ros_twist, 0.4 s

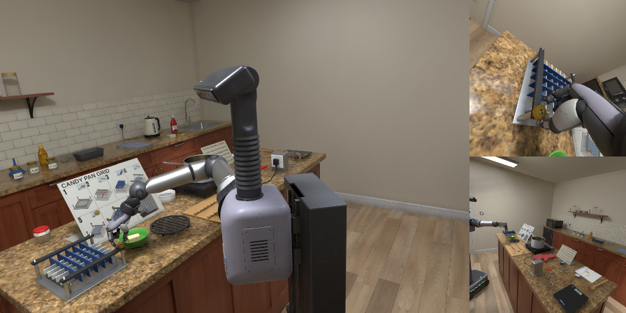R 494 -341 91, 0 0 -100, 94 34 0, 7, tips 6 25 104, 20 51 106, 5 37 60, -8 35 54. Base. Camera 132 734 657, -7 -96 -26, -99 9 -8

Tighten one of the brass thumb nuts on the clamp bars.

twist: {linear: {x: 0.000, y: 0.000, z: 0.000}, angular: {x: 0.00, y: 0.00, z: 0.00}}
gripper: {position: 0.010}
thumb: {thumb_x: -0.002, thumb_y: -0.040, thumb_z: 0.007}
index: {index_x: -0.010, index_y: 0.039, index_z: 0.012}
middle: {middle_x: 0.000, middle_y: 0.000, middle_z: 0.000}
ring: {ring_x: 0.000, ring_y: 0.000, ring_z: 0.000}
cmd_vel: {linear: {x: 0.000, y: 0.000}, angular: {z: 0.000}}
